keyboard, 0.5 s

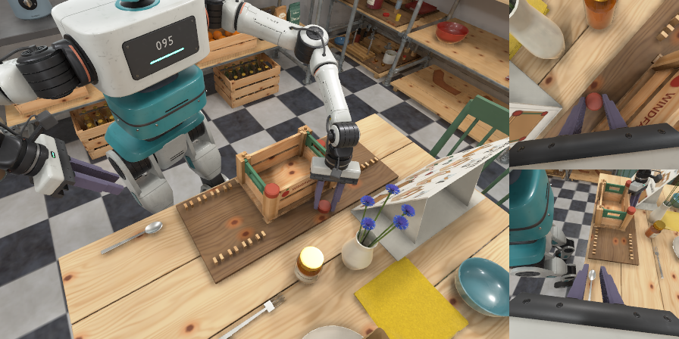R -325 560 422, 49 82 30, 52 0 -86, 27. L 225 770 502, -3 98 -17, -99 0 15, 40. Base. Camera 801, 1 77 64, 100 -1 0

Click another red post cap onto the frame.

L> r52 x10
